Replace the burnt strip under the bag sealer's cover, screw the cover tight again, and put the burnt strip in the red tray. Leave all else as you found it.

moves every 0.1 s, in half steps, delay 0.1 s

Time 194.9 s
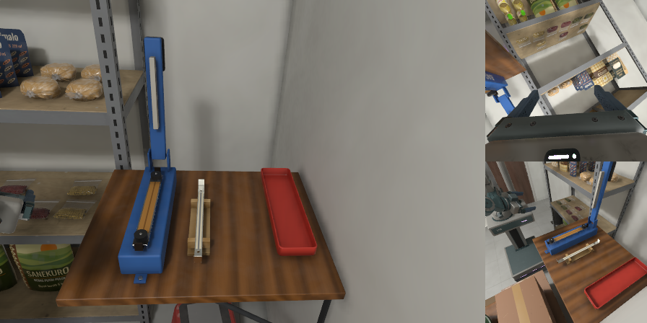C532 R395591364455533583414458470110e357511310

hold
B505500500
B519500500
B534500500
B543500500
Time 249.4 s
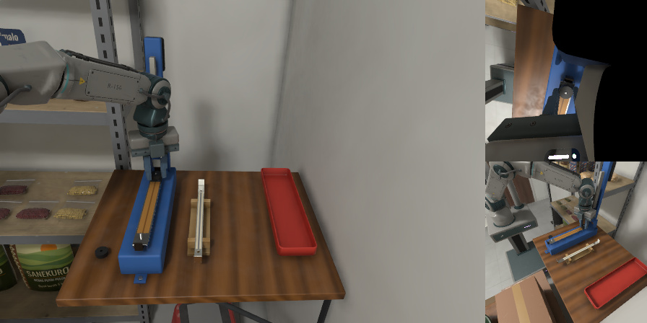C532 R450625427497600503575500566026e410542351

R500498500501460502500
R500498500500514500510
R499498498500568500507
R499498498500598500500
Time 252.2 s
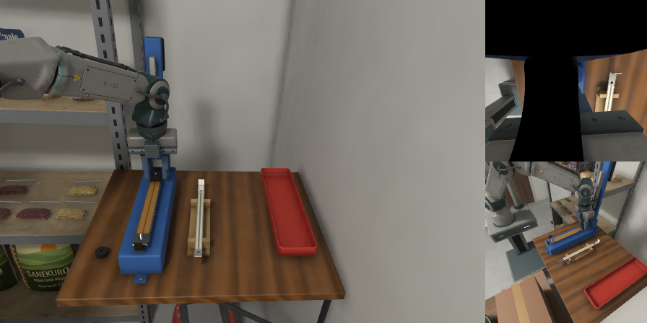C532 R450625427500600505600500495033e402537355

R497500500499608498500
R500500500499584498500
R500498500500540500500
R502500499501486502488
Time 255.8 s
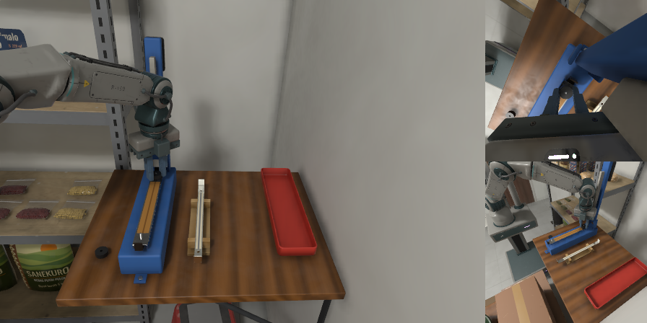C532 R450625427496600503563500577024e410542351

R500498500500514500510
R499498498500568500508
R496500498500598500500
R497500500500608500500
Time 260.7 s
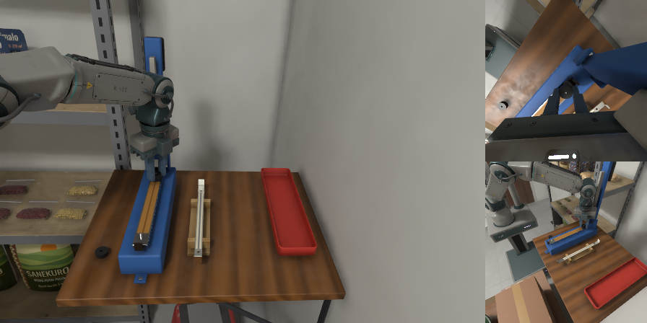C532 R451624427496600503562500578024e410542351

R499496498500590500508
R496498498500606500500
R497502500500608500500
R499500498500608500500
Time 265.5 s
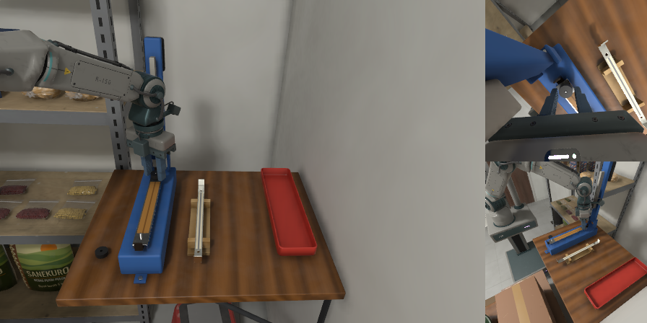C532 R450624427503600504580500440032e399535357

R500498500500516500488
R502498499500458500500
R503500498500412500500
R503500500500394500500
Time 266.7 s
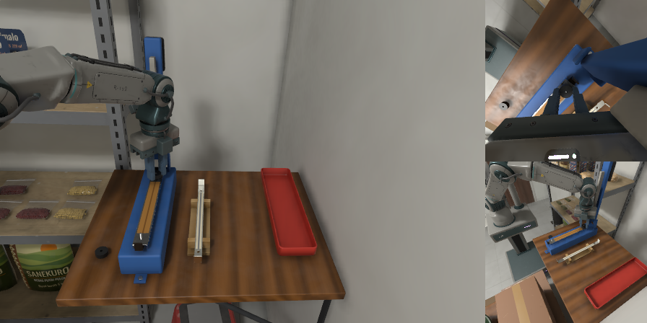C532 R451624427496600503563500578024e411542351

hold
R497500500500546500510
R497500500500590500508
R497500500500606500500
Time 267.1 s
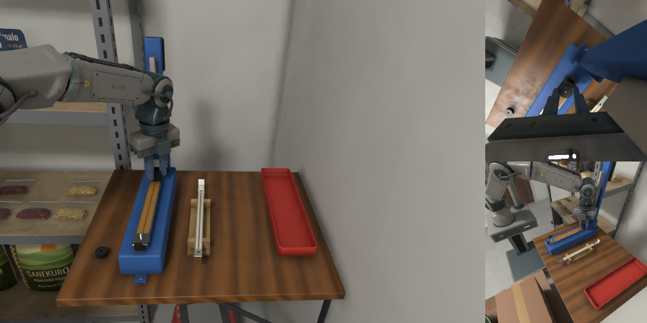C532 R450624427497600504584500554034e408540352

R499500498500608500500
R499500498500608500500
R497500500500608500500
R500498500500610500500
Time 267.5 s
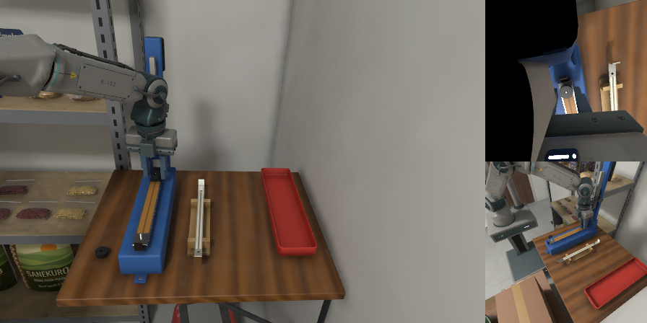C532 R450624427502600505594500465032e402536355

R499500498498602501500
R499500498500562500500
R500500500500514500488
R502500499500458500500
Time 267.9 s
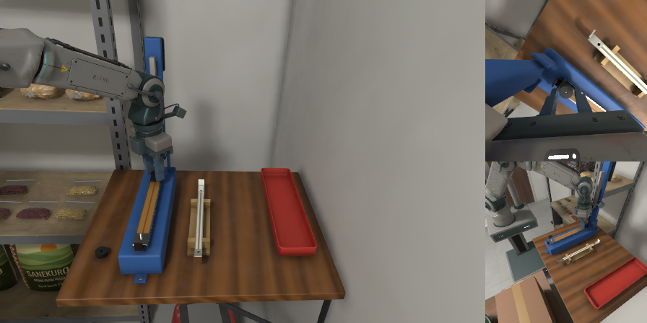C532 R450624427503600504578500437025e398535358

R502500499500414500500
R502500499500394500500
R503500500500390500494
R503500500500392500500
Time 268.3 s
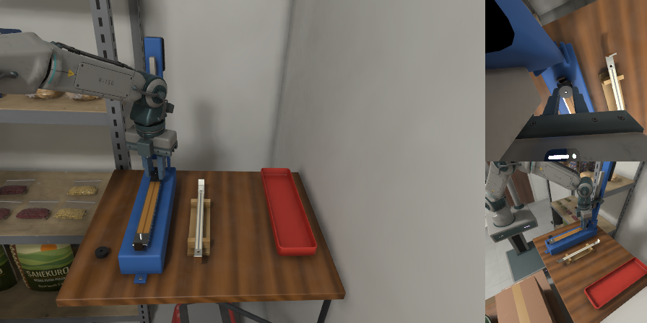C532 R450624427500600505600500500024e404537354

R501500502501392502500
R501500502501392502500e535524483
R501500502501398502500
R500498500501436502500
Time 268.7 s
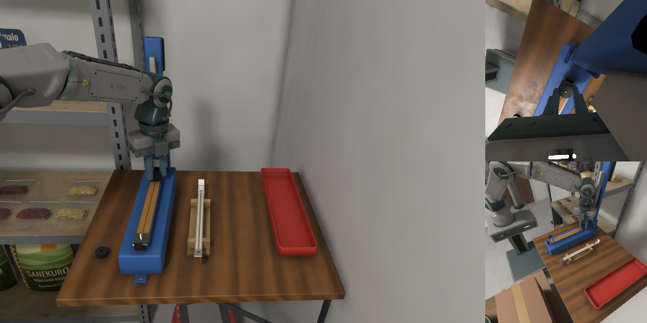C532 R451624427496600503565501576024e410542351

R500500500502486499510
R499500498500542500508
R497500500500586500500
R497500500500606500500
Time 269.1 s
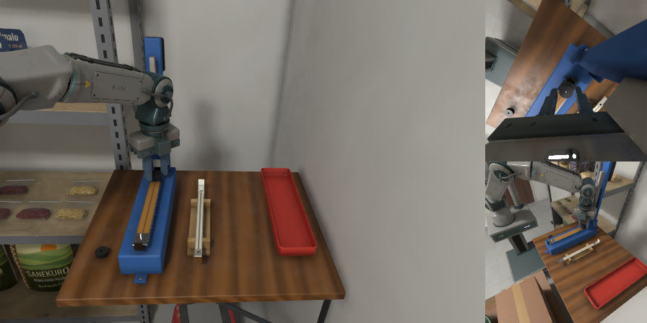C532 R450624427497600504584500554032e409541351

R496498498500608500500
R499500498500608500500
R499500498500608500500
R498498501500610500500
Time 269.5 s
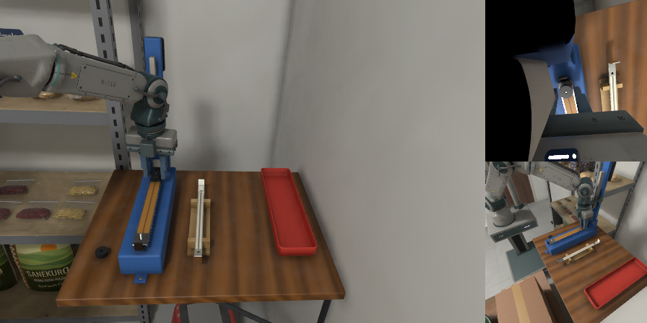C532 R450624427501600505597500475032e402536354

R498500501498602501500
R498500501500562500500
R500500500500514500488
R500498497500458500500
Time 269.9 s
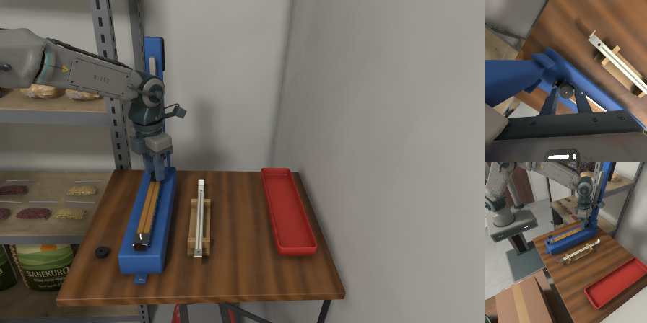C532 R450624427503600504578500437024e398535357

R502500499500414500500
R502500499500394500500
R502500499500390500494
R502500499500390500500
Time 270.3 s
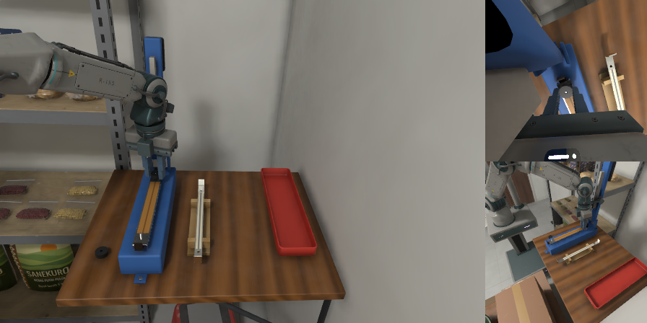C532 R450624427500600505600500500024e404537353

R502500499500392500500
R500498500500392500500
R500498500501400502500
R500498500501438502500
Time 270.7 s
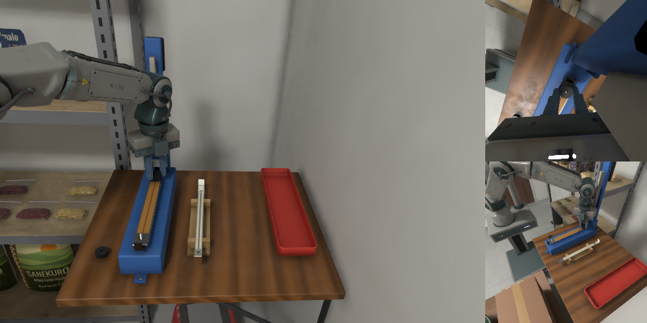C532 R451624427496600503570500572024e410542351

R500498500500484500510
R499498498500542500508
R499500498500588500500
R497500500500604500500
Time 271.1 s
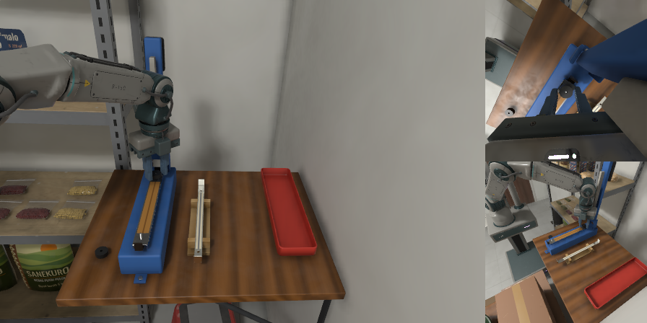C532 R450624427497600504590500544032e408540352

R497500500500608500500
R497500500500608500500
R497500500500608500500
R500498500500608500500
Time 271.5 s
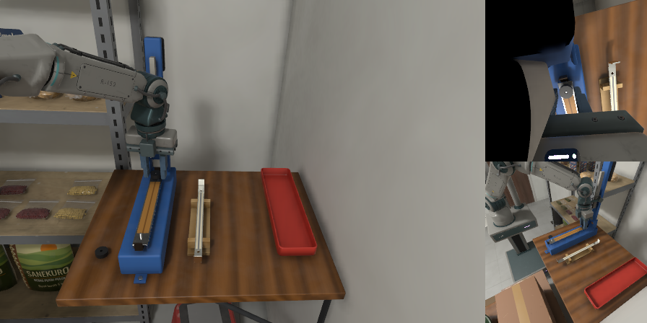C532 R450624427501600505597500475032e402536355

R499500498498602501500
R499500498500564500500
R500500500500514500488
R500500500500458500500
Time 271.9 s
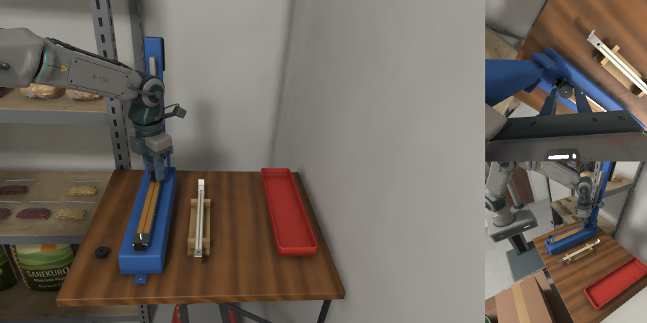C532 R450624427503600504575500434024e398535358

R502500499500414500500
R502500499500394500500e533514475
R503500500500390500494
R503500500500390500500
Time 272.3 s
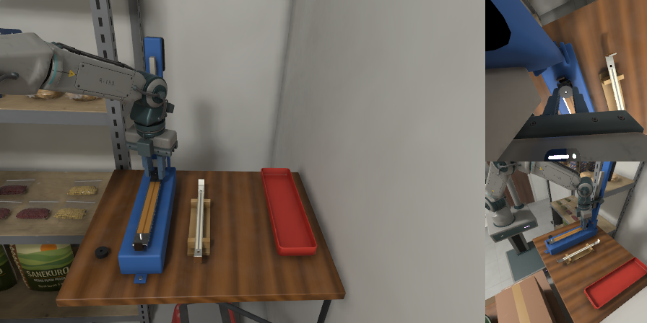C532 R450624426500600505600500500024e404538353

R501500502502392499500
R501500502503392500500
R501500502501398502500
R500498500500438500500
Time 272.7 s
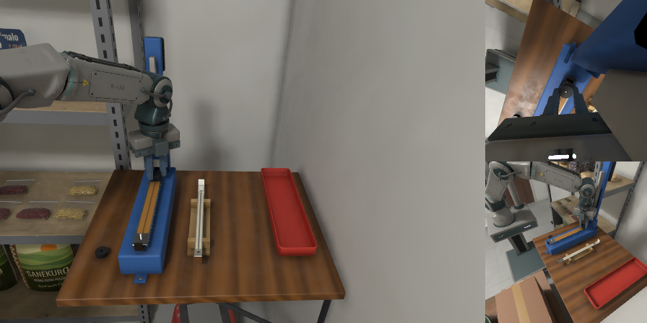C532 R451624427496600503569500572024e410542351

R500498500500478500500
hold
hold
R497500500500546500510
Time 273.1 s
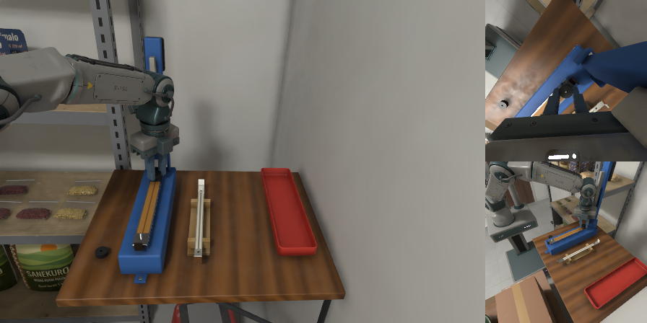C532 R451624427496600503562500578024e411543351

R497500500500592500508
R497500500500608500500
R497500500500608500500
R497500500500608500500
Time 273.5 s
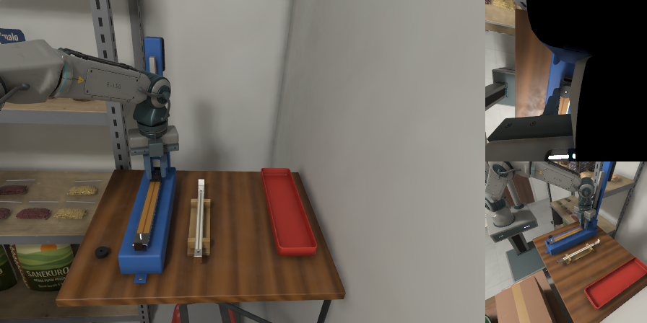C532 R450624427499600505599500515032e405538353

R497500500500608500500
R500498500500608500500
R499500498498602501500
R500500500498564501500
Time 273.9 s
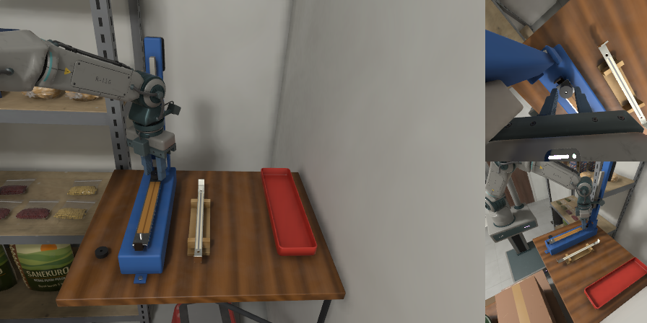C532 R450624427503600504576500435032e399535357

R500500500500514500488
R502500499500458500500
R502500499500414500500
R502500499500394500500
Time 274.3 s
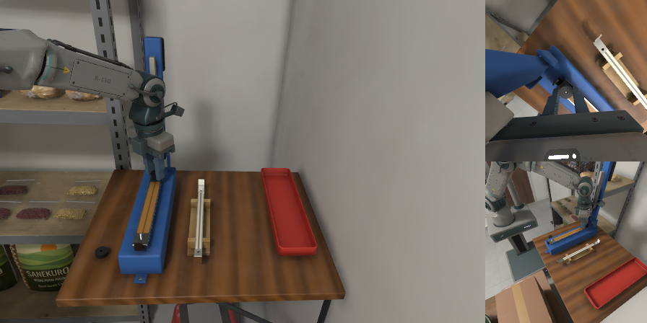C532 R450624427501600505595500469026e401536356

R502498499502390499492
R502498499502390499500
R502498499500392500500
R500498500500392500500
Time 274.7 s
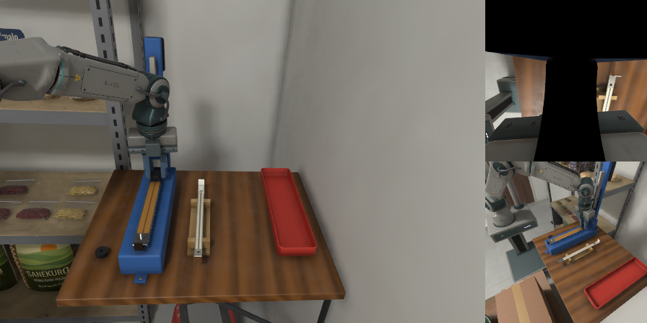C532 R450624427497600504587500549026e407539352

R500498500500400500500
R500498500501438502500
R500498500501484502510
R499498498500542500507
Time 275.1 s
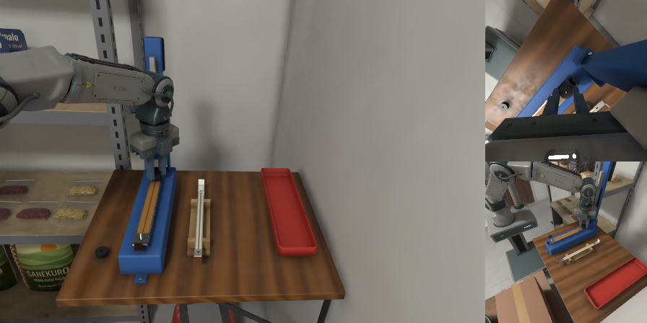C532 R450624427496600503564500577034e410542351

R499498498500586500500
R497500500500604500500
R499502498500608500500
R497500500500610500500e476484511
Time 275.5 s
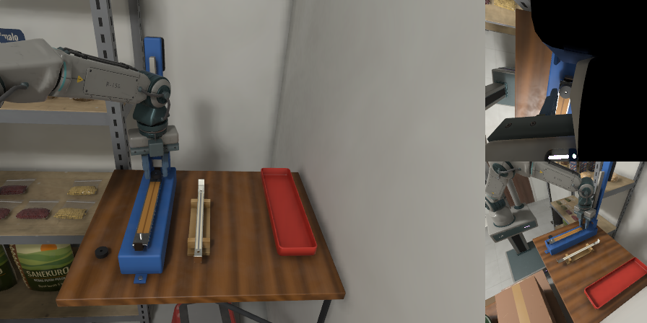C532 R450624427499600505599500516033e405538353

R497500500498610501500
R499500498498608501500
R497500500500600500500
R497498500500562500500
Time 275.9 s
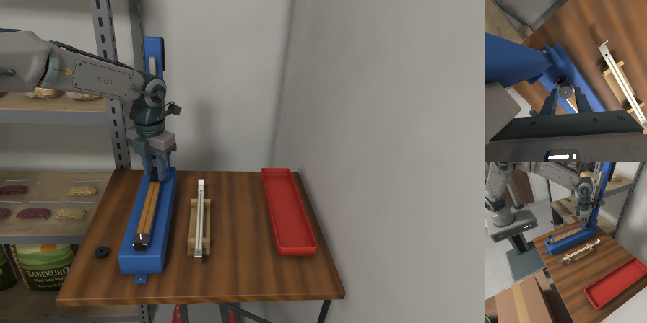C532 R450624427503600504576500435033e399535356

R500498500500514500488
R503500500500458500500
R502500499500414500500
R502498499500394500500
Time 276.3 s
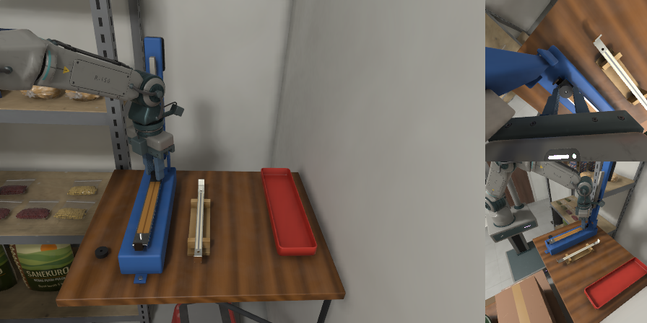C532 R450624427501600505595500470026e401536355

R503498500500392500500
R503498500500392500492
R501496502502392499500
R501496502503392500500
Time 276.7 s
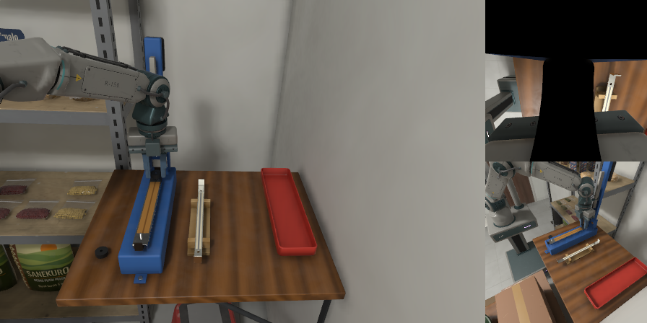C532 R450623427498600504592500540026e407539352

R501498502501398502500
R500500500500436500500
hold
hold
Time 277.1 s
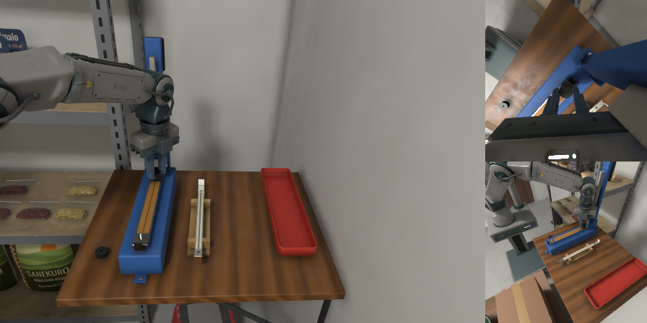C532 R450623427496600503562500578026e410542350

hold
R500500500
hold
R500492500
R500476500
R496468485500506500500
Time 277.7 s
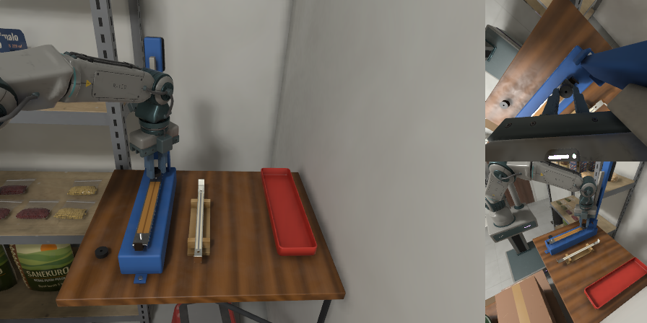C532 R450621427496600503563500578026e410542350

R491472462500516500500
R481482444500526500500
R466494438500532500500
R450506440498536501500
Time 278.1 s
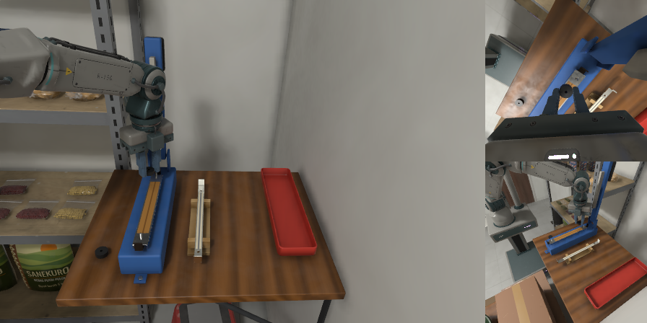C532 R446617417497600504575500566026e404532342

R441510445498536501500
R438514451500536500500
R443520458500536500500
R455532467498536501500
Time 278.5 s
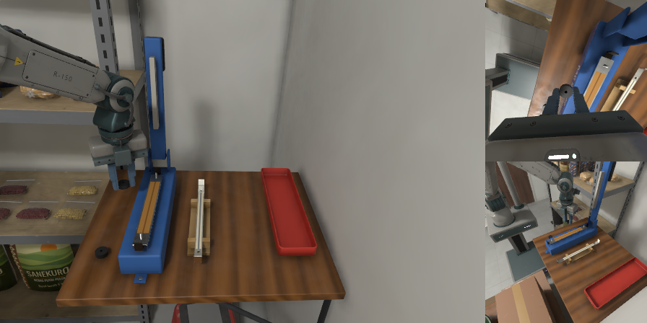C532 R433620406498600505591500542026e394522335

R470550477498536501500
R484562489500536500500
R495570496500534500500
R499562498500526500500
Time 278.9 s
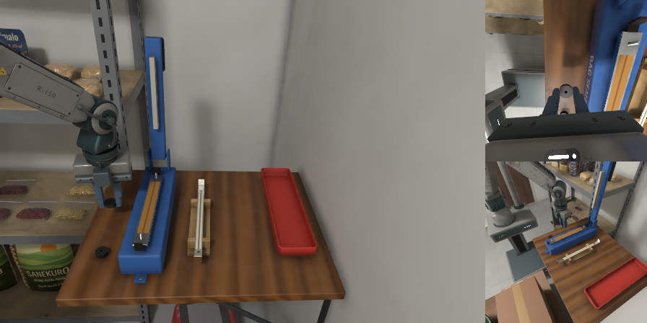C532 R429633403499600505599500516026e393522338

R502546499500518500500
R500530500
R500522500500502500500
R500514500
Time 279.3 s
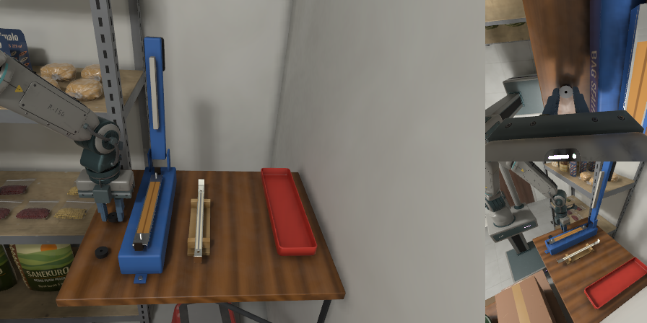C532 R429641403499600505600500508026e396525341

R500506500
hold
hold
R500498500500500500511
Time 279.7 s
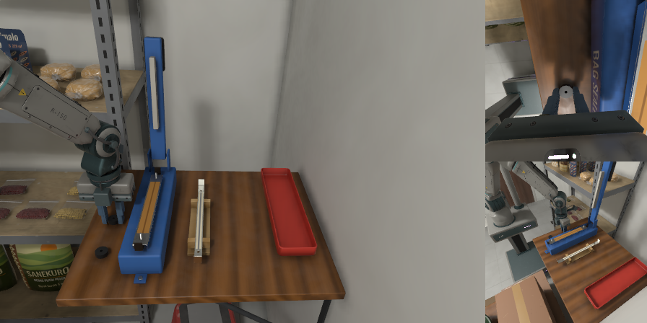C532 R429642403499600505600500508026e396525341

hold
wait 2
R500498500
R500484500
R500464500500500500504
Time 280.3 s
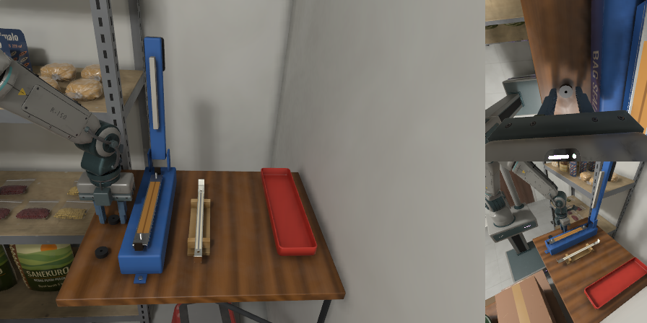C532 R429640403499600505600500508037e396525341

R499438498
R504422495497500500503
R526422485
R551434474496500501500
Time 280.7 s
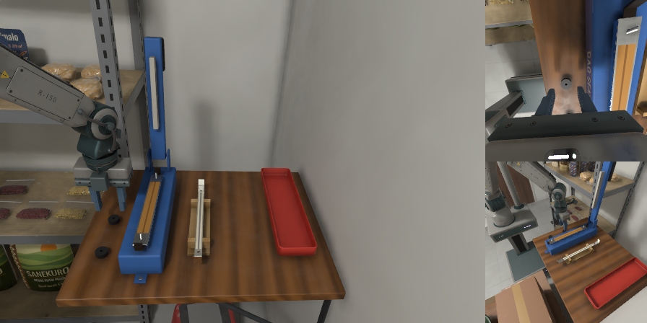C532 R430627402500600504600500508044e390520336

R573460460496500501500
R583486454496500501500
R579502458497500500500
R563510467497500500500
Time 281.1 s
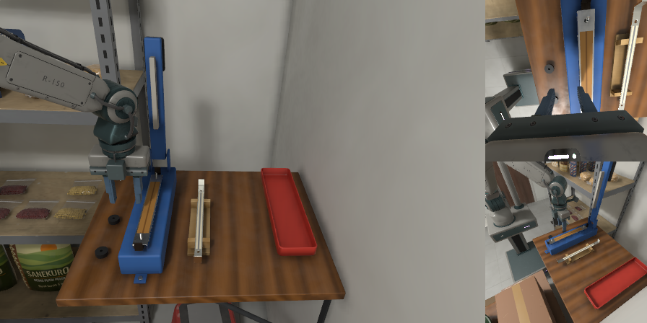C532 R448620392499600501600501508044e395522332

R539518478
R520528490499500498500
R506530498
R499528498
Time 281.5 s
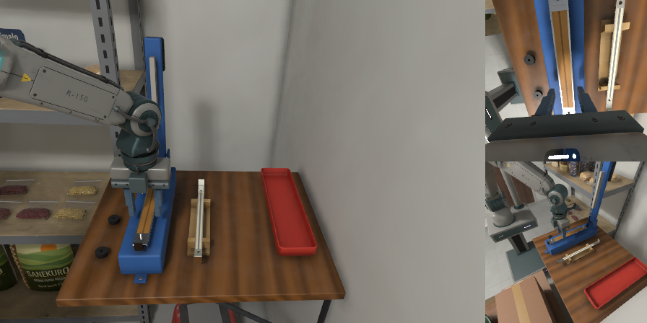C532 R453625389500600500600500508044e400525333

R499516498
R500504500
hold
hold
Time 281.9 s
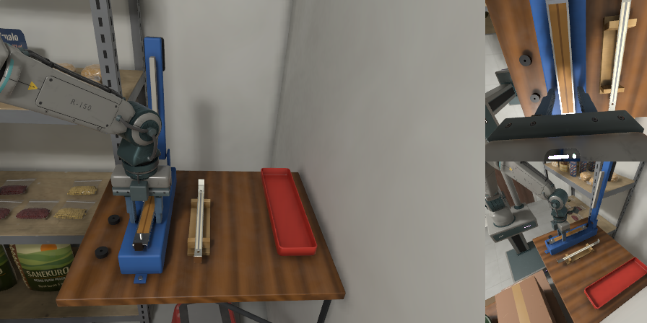C532 R453628389500600500600500508044e400525333

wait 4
R500500500500500500476
hold
hold
hold
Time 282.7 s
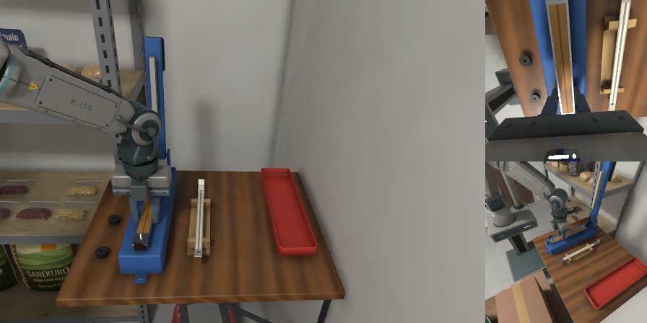C532 R453628389500600500600500508029e400525333

hold
R500490500
R500478500
R500470500
R500468500
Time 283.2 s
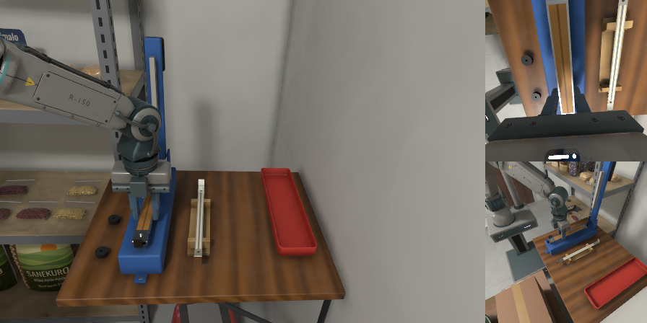C532 R453624389500600500600500508029e399524332

R500472500
R500478500
R500486500
hold
